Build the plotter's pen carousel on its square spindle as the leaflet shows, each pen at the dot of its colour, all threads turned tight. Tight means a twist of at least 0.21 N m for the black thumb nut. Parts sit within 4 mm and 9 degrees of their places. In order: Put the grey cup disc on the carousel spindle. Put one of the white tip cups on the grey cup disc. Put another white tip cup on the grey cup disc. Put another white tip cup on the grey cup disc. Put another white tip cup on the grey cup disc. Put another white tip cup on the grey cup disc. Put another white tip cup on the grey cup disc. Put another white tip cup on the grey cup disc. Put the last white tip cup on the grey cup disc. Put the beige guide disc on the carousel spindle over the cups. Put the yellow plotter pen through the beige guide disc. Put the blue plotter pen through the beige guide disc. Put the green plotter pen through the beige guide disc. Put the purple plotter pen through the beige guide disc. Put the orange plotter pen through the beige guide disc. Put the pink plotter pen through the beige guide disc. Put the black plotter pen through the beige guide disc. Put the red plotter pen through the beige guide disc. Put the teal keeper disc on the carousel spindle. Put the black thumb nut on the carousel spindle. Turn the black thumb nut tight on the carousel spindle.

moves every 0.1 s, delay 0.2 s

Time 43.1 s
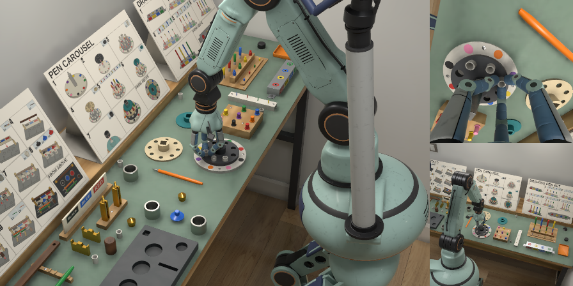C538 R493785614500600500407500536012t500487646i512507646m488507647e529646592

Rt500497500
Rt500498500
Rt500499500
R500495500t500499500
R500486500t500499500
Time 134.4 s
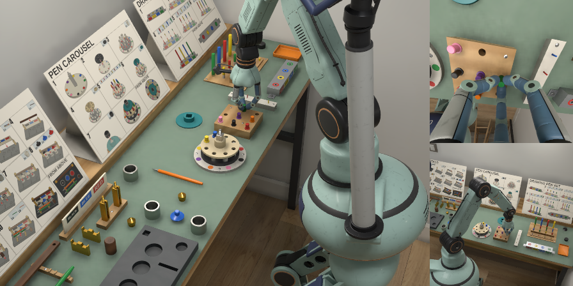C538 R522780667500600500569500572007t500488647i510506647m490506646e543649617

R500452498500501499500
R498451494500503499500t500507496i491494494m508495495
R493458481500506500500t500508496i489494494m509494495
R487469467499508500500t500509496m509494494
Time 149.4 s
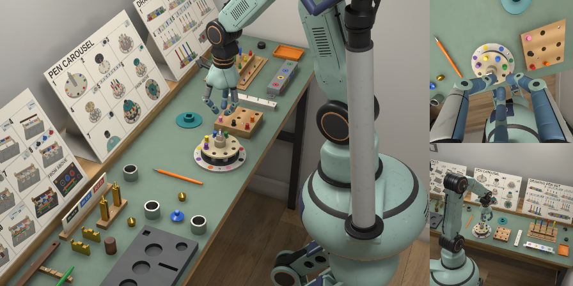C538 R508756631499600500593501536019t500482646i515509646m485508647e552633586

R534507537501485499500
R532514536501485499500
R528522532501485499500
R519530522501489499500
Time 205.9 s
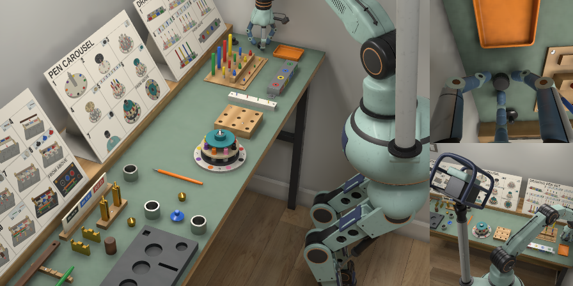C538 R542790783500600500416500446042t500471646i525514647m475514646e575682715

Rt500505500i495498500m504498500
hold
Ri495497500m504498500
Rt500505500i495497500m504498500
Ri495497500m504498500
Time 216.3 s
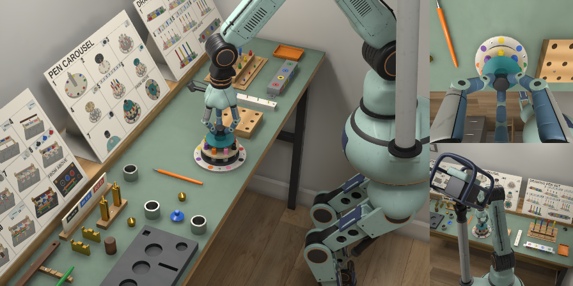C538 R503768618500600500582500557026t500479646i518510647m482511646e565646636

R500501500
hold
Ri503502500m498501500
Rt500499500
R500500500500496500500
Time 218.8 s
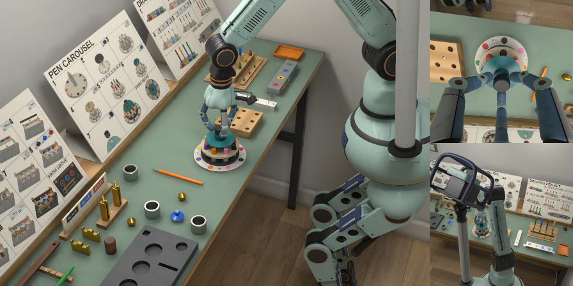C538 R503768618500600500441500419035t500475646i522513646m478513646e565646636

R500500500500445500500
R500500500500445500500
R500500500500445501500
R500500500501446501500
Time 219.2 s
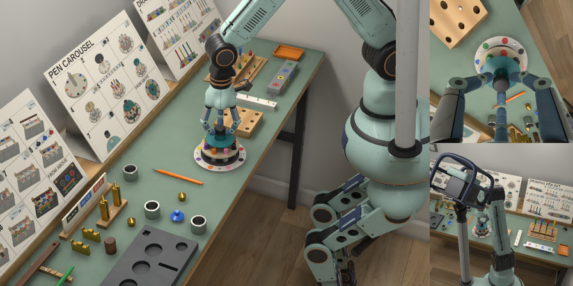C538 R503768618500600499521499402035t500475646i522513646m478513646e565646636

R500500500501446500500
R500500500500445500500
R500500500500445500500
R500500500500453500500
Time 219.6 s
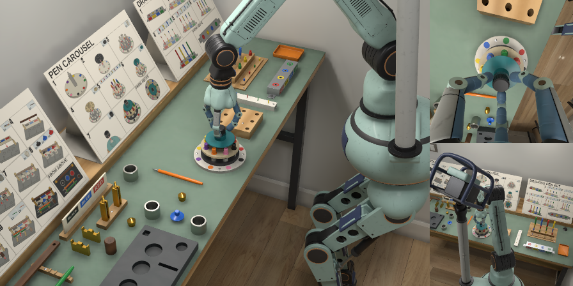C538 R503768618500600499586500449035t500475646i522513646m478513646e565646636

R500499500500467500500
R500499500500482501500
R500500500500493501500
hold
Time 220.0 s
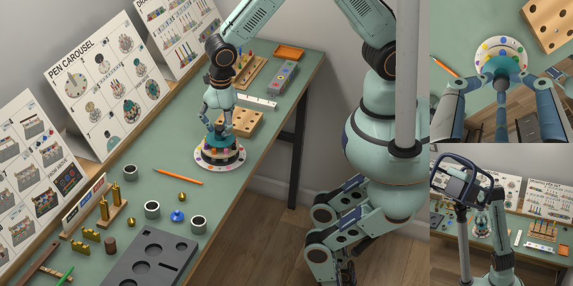C538 R503768618500600499600500496035t500475646i522513646m478513646e565646636

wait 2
Rt500504500i496498500m503498500
hold
Rt500504500m503498500
Ri496498500m504498500
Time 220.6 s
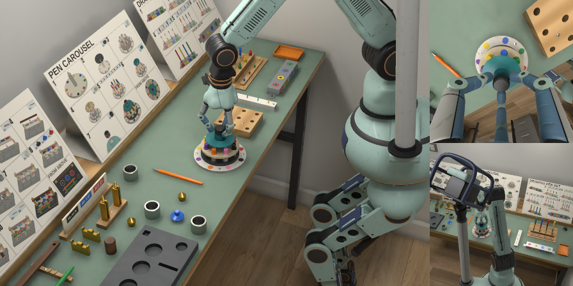C538 R503768618500600499600500499032t500477646i521512646m479512646e565646636

Rt500499500i501500500m504498500
Rt500501500i499499500m500499500
Rt500504499i495497498m504498498
Rt500507497i491495496m507496496
R500500500500504500500
R500500500500512500500t500507498
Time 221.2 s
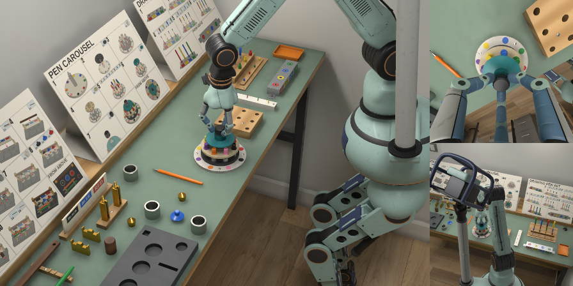C538 R503768618500600499600500499027t500478647i519511647m482511646e565646636

R500499500500525499500t500506498
R500499500500541499500
R500500500500551500500m507495497
R500500500500555500500t500507498i491495497
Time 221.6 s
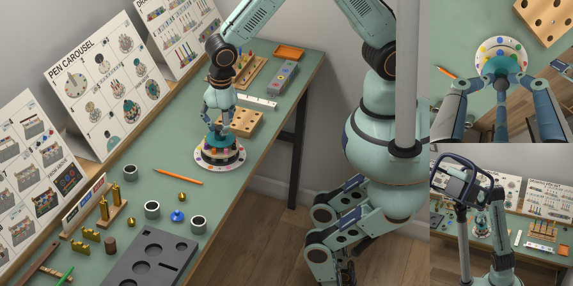C538 R503768618500600500596500472026t500479646i518510646m482511646e565646636

R500499500500555500500t500508497i490495496m508494496
R500499500500555500500t500509496i489494495m510494495
R500500500499554500500m510493495
R500500500499554500500
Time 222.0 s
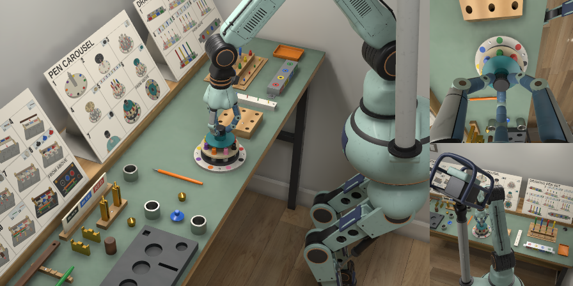C538 R503768618500600500544500410026t500479646i518510646m482511646e565646636

R500499500500555500500
R500499500500556499500
R500499500500555500500
R500499500500555500500
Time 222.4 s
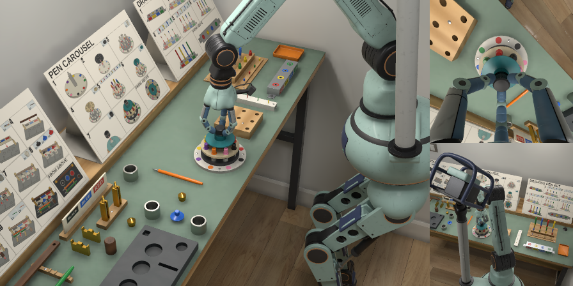C538 R503768618500600500464500407025t500479646i518510646m482510646e565646636

R500499500499555500500
R500499500499555500500
R500499500500555500500
R500499500500555500500
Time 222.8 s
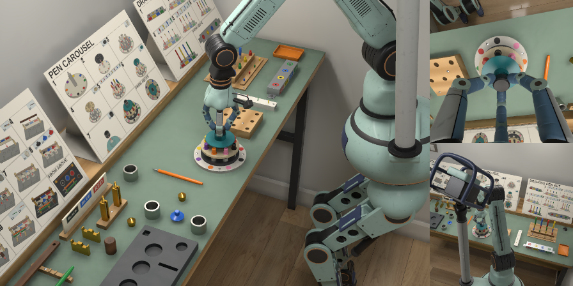C538 R503768618500600499404500473025t500479646i518510646m482510646e565646636

R500499500500555500500
R500499500499554500500
R500499500499555500500
R500499500500555500500
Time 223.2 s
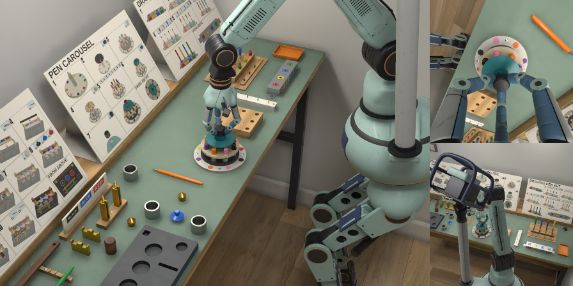C538 R503768618500600500415500552025t500479646i518510646m482510646e565646636

R500499500500555500500
R500499500500555500500
R500499500500555500500
R500499500500555500500
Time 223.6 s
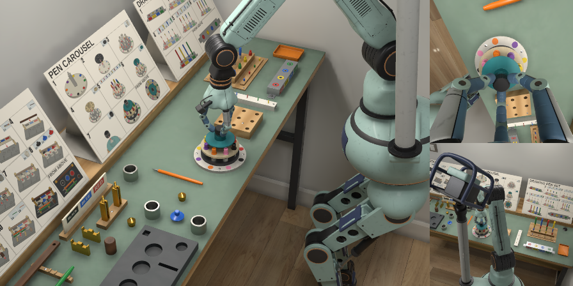C538 R503768618500600500482500598025t500479646i518510646m482510646e565646636

R500499500500556500500
R500499500499556500500
R500499500499547500500
R500500500500532500500
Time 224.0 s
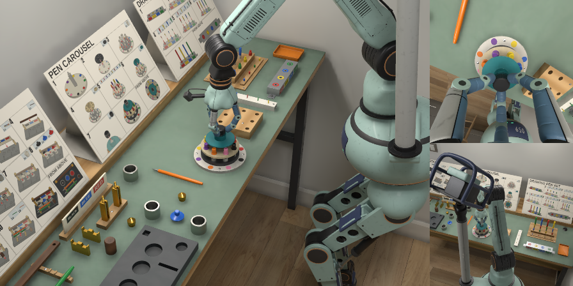C538 R503768618500600500552500586025t500479646i518510646m482510646e565646636

R500500500500518500500t500504499i494497498m505497498
R500500500500507500500t500500501i500500501m501500500
Rt500498500i502501500m498501500
Rt500497500i503502500m497502500
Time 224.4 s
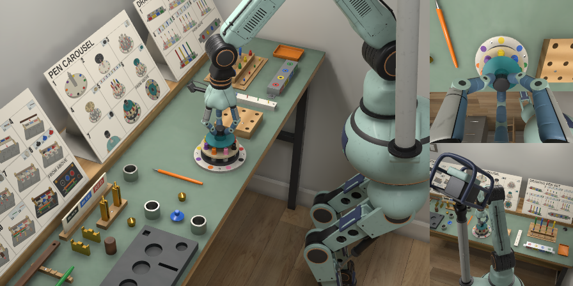C538 R503768618500600499582501557026t500479646i518511647m482511646e565646636

R500500500t500497499
hold
Ri502501500m499500500
Rt500499500m499500500
R500500500500496500500
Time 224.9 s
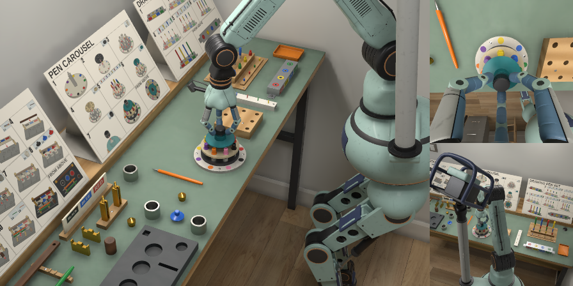C538 R503768618500600499582501557034t500475646i521513647m479513646e565646636

R500500500500488500500
R500500500500475500500
R500500500500459500500m499500500
R500500500500449500500
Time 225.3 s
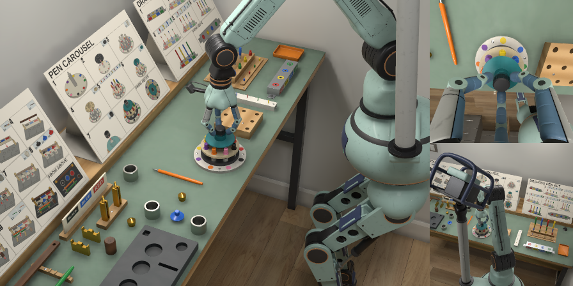C538 R503768618500600499570501572035t500475646i522513647m478513646e565646636

R500500500500446500500
R500500500500445500500
R500500500500445501500
R500500500500444501500
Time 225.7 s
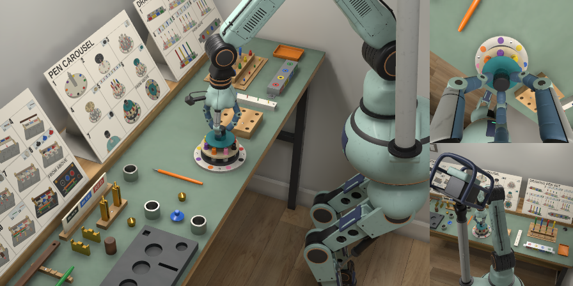C538 R503768618500600499508501600036t500475646i522513647m477513646e565646636

R500500500501445500500
R500500500501445500500
R500500500500445500500
R500500500500446500500
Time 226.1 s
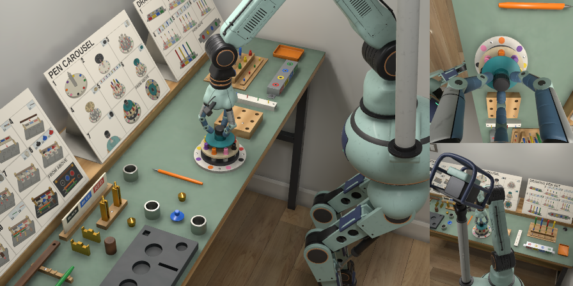C538 R503768618500600500431500573036t500475646i522513647m477513646e565646636

R500500500500445500500
R500500500500445500500
R500500500500446500500
R500500500500445500500
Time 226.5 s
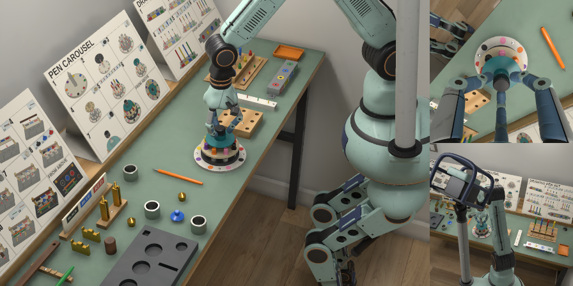C538 R503768618500600499400500499036t500475646i522513647m477513646e565646636

R500500500501446500500
R500500500501445500500
R500500500500445500500
R500500500500446500500
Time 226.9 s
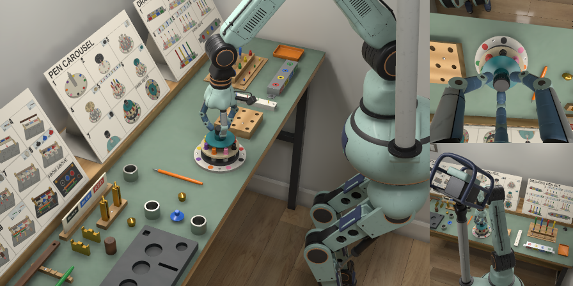C538 R503768618500600500441500419036t500475646i522513647m477513646e565646636

R500500500500444500500
R500500500500444500500
R500500500500445501500
R500500500500445501500
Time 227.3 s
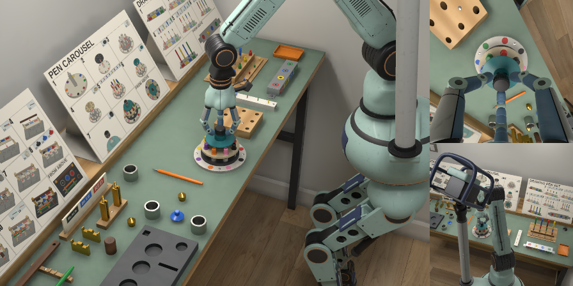C538 R503768618500600500509499400036t500475646i522513647m477513646e565646636

R500500500500445500500
R500500500501445500500
R500500500500445500500
R500500500500454500500
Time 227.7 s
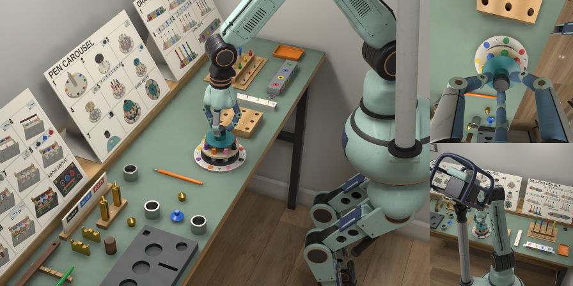C538 R503768618500600500586500448036t500475646i522513647m477513646e565646636

R500499500500468501500
R500499500500482501500
R500499500500493500500
R500500500
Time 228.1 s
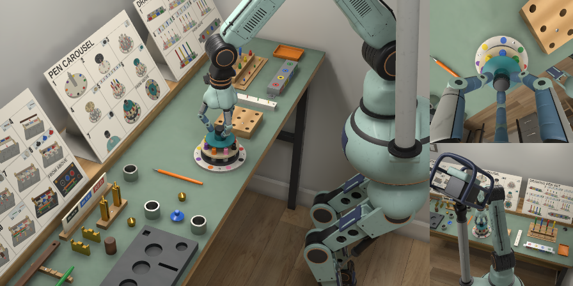C538 R503768618500600499600500495036t500475646i522513647m477513646e565646636

hold
hold
Rt500504500i495497499m504498500
hold
Rt500504500i495497500m504498500
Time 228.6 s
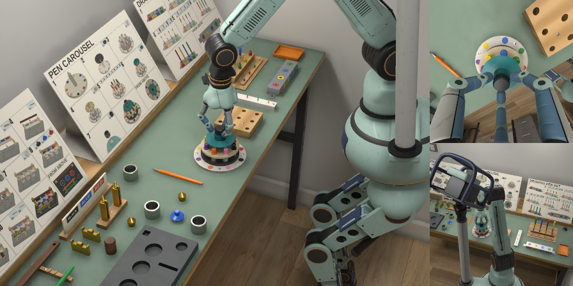C538 R503768618500600499600500498036t500475646i522513647m477513646e565646636

Rt500499500i501500500m504498500
Rt500501499i499499499m502499499
Rt500504498i494496497m505497497
Rt500507498i492495496m508496496
Rt500505499i493496498m506497498
R500500500500504500500t500505498i493496497m507496497
R500500500500511500500t500505498
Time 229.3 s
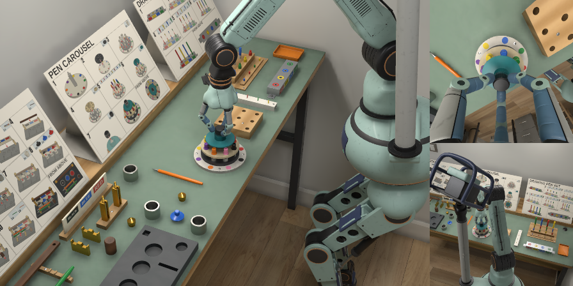C538 R503768618500600499600500498027t500479646i519511646m482511646e565646636

R500500500500525500500
R500500500500541500500
R500500500500551500500i492496497m507495497
R500500500500555500500t500506498i491496496m508494496
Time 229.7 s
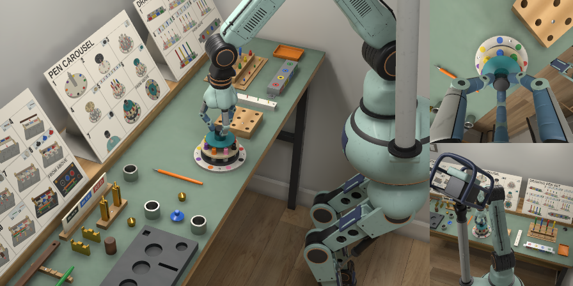C538 R503768618500600500592500462027t500479646i519510646m482511646e565646636

R500500500500555500500t500507497i490495495m509494495
R500500500499554500500i489495495m510494495
R500500500499555500500
R500499500500556499500
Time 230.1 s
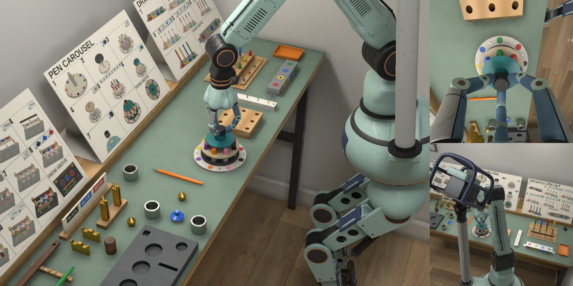C538 R503768618499600500535500406026t500479646i518511646m482510646e565646636

R500499500500555499500
R500500500500555500500
R500499500499555500500
R500499500499554500500
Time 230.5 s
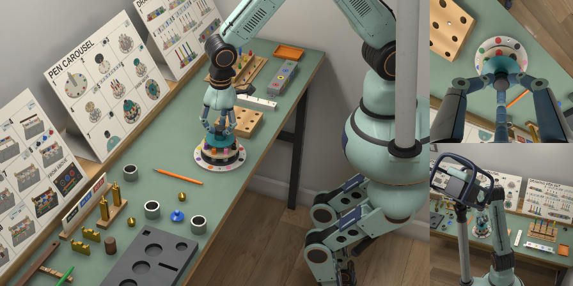C538 R503768618500600500454500411026t500479646i518511646m482510646e565646636

R500499500500555500500
R501499500500555500500
R500499500500554500500
R500499500499554500500
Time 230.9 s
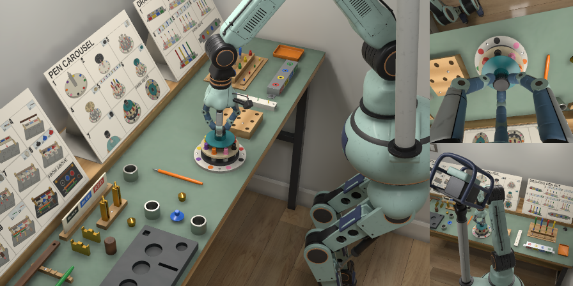C538 R503768618500600500407500464026t500479646i518511646m482510646e565646636

R500499500499555500500
R500499500500555500500
R501499500500554500500
R501499500500555500500
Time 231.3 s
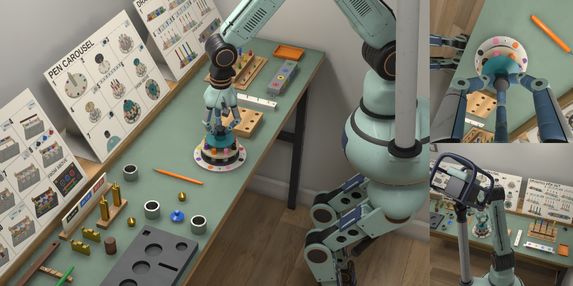C538 R503768618500600499410500544026t500479646i518511646m482510646e565646636

R500499500500555500500
R500499500500555500500
R500499500499554500500
R500499500499555500500
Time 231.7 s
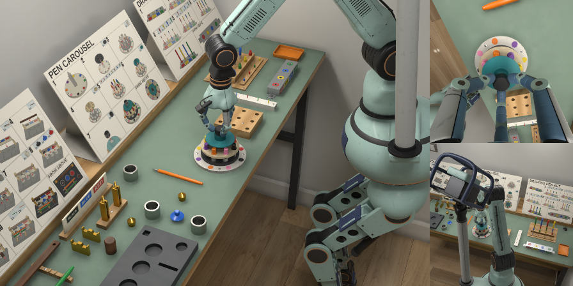C538 R503768618500600500472500596026t500479646i518511646m482510646e565646636

R500499500500555500500
R500499500500555500500
R500499500500547500500
R500500500500532500500
